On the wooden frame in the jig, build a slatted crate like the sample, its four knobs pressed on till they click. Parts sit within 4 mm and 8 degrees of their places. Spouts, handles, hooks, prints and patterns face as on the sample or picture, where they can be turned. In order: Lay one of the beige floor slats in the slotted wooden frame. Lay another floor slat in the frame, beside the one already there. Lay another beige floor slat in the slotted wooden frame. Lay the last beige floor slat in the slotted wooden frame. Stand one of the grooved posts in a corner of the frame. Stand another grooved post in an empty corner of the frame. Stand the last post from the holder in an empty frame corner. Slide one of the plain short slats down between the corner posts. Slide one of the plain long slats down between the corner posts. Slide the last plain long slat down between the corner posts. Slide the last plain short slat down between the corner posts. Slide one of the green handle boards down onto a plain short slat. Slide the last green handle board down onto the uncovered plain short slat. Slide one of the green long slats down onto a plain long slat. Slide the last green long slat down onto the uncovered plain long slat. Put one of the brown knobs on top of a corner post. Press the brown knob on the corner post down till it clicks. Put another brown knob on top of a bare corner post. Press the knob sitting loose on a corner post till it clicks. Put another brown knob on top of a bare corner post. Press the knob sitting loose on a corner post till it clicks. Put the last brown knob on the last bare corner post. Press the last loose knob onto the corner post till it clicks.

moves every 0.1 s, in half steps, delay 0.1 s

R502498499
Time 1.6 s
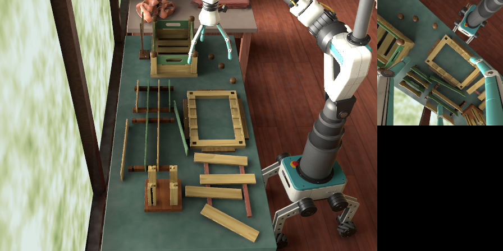C545 R529760617500600500521500402175t500404700i583548700m417548700e579701690

hold
R502500499
Re499496502
Re499492502
Re501486502
Re499484502
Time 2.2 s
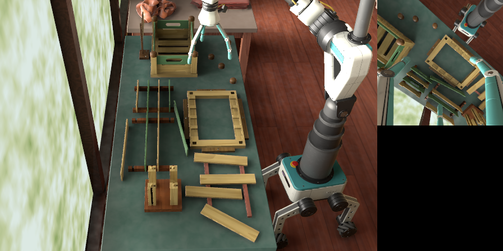C545 R529760617500600500521500402175t500404700i583548700m417548700e579700690

Re499480504
Re499476504
Re501474504
R502502499e501474504
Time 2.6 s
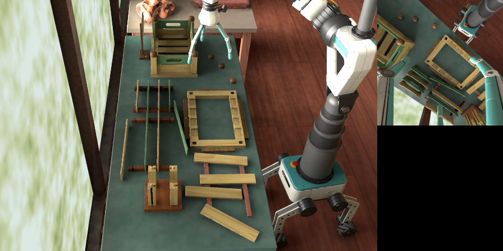C545 R529759617500600500521500402175t500404700i583548700m417548700e579696691

Re499474504
Re499470504
Re499468504
Re499468504
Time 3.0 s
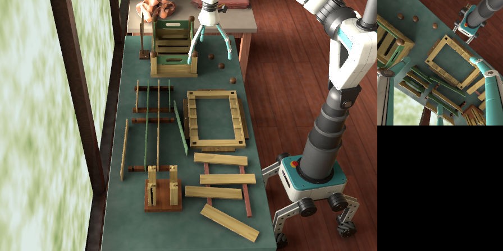C545 R529760617500600500521500402175t500404700i583548700m417548700e580689691

Re497470503
R502498499e497470503
Re497470503
R503496497e497472503
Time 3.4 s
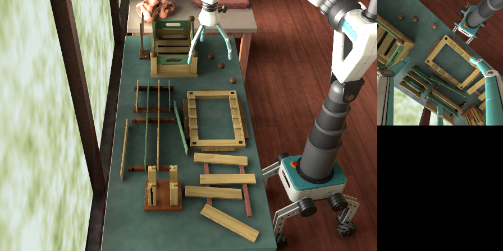C545 R529760617500600500521500402175t500404700i583548700m417548700e579684691

Re495476503
Re495478503
R502496499
Re498486501
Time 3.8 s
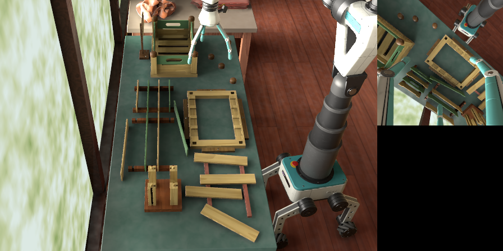C545 R529760617500600500521500402175t500404700i583548700m417548700e579680691

hold
hold
hold
hold
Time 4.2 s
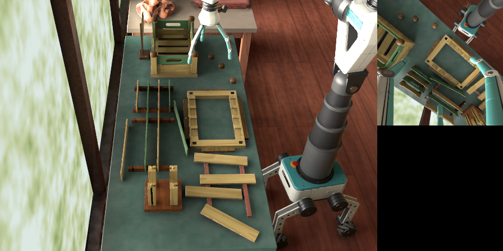C545 R529760617500600500521500402175t500404700i583548700m417548700e578678691

hold
B502503501
B507510503
B514519507
B521528510
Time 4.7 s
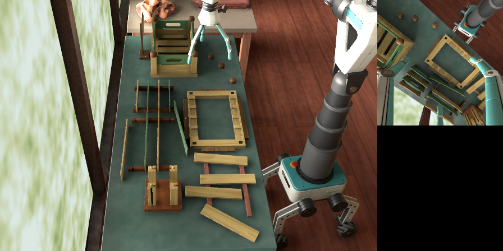C545 R529760616500600499521499402175t500404700i583548700m417548700e577678689

B527537513
B531544515
B535549517
B538553519
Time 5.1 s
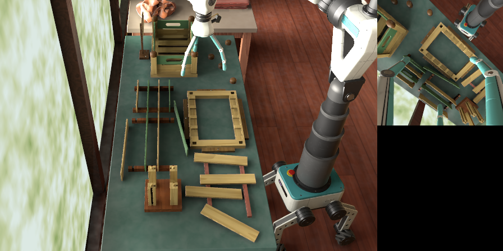C545 R520760590500600500525500403175t500404700i583548700m417548700e564678661

B541556520
B542556520
B541556520
B539554519
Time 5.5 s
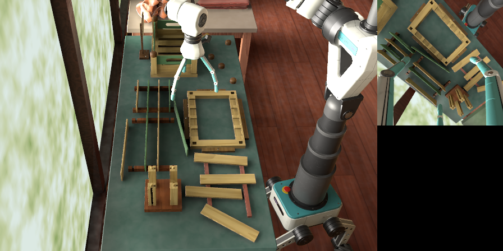C545 R512760559500600500530500405175t500404700i583548700m417548700e554678636

B536551518
B533545516
B528539514
B523531512
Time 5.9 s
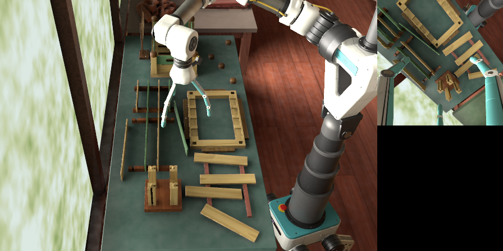C545 R504760523500600500535500406175t500404700i583548700m417548700e541678602

B517523509
B511514505
hold
hold
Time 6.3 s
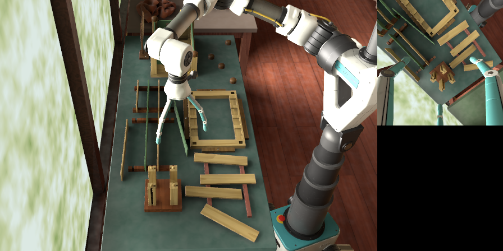C545 R502760510500600500537500407175t500404700i583548700m417548700e538678592

hold
hold
hold
hold
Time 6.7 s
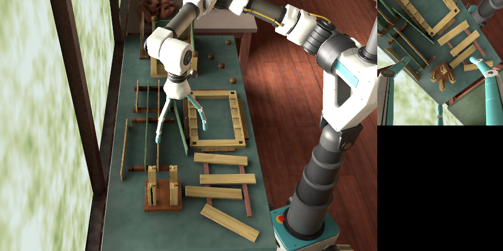C545 R501760511500600500537499407175t500404700i583548700m417548700e537678592

hold
hold
hold
hold
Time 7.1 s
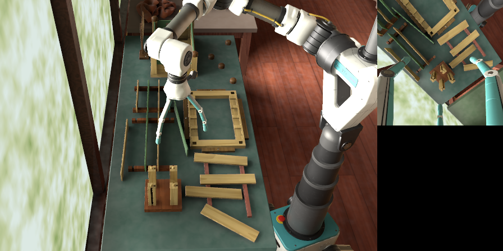C545 R502760510500600500537500407175t500404700i583548700m417548700e537678591

R509504498500494500500t500501500i499500500m501500500
R518514497500484500500t500507500i494497500m506497500
R533530495500470500500t500512500i490494500m510494500
R545544495500458500500t500511500i490494500m510494500
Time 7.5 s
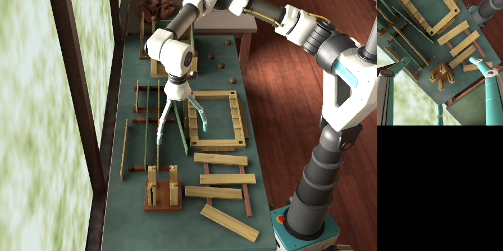C545 R503761510500600500542500409170t500409700i579546700m421546700e537679592

R558558494500444500500t500511500i491494500m509494500
R564566494500436500500t500511500i491494500m509494500
R571572494500430500500t500511500i491495500m509495500
R571574492500428500500t500511500i490495500m510495500
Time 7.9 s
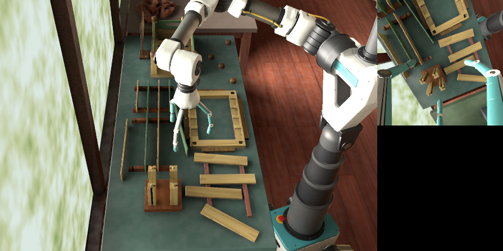C545 R512771509500600500568500427139t500424700i566538700m434538700e536683593

R573574493500428500500t500511500i490495500m510495500
R574574491500428500500t500511500i490495500m510495500e490532497
R574576491500428500500t500511500i490494500m510494500e491530495
R573576493500428500500t500511500i490494500m510494500
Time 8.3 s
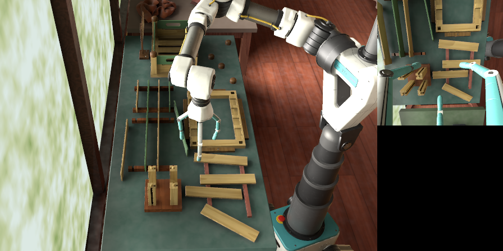C545 R523784508500600500592500461111t500439700i554531700m446532700e534689593

R573576493500428500500t500511500i490494500m510494500
R571576492500428500500t500511500i490494500m510494500
R571578492500430500500t500510500i490494500m510494500
R569580491500430500500t500505499i494497499m506497499
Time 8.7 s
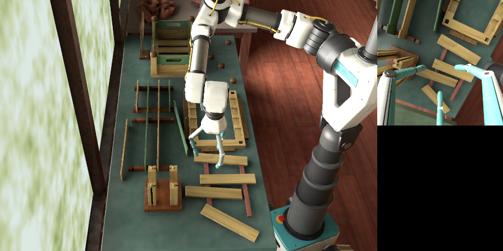C545 R535797507500600500600500502082t500453700i541524700m459524700e532695589

R567580493500434500500t500501500i499499500m501499500
R562578495500438500500t500502500i498499500m502499500e492538472
R554570495500448500500t500507499i492495499m508495499
R543562496500458500500t500502500i498499500m502499500
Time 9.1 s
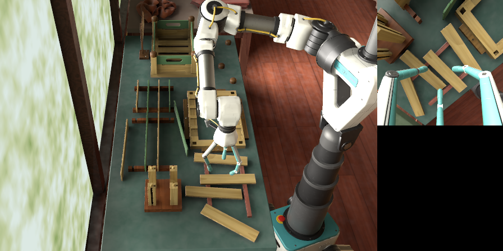C545 R546811506500600500592500540072t500457700i537521700m463521700e531701584

R530550497500472500500i501501500m499501500
R518536497500484500500
R509520498i502501500m498501500
hold
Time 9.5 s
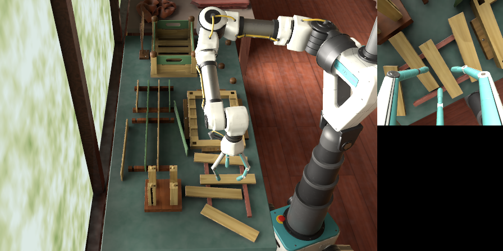C545 R550819506500600500584500554070t500459700i535521699m465521699e530705581

hold
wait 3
R505498497
R505496497
hold
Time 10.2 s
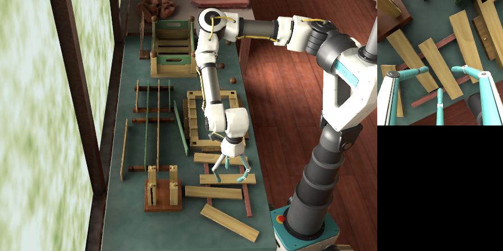C545 R550820506500600500584500554070t500459700i536521699m464521699e530705581

hold
hold
R502510499
R502522499500498500500
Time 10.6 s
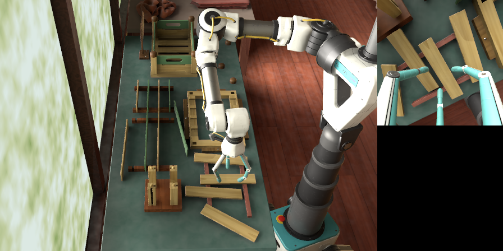C545 R551820505500600500584500554070t500459700i536521699m464521699e530705581

R502534501
R502538501
R502532501
R504524499
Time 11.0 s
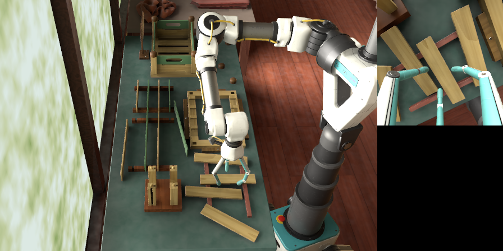C545 R551826506500600500584500555070t500459700i536521699m464521699e530709579

R502512499
hold
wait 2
Ri496497500
hold
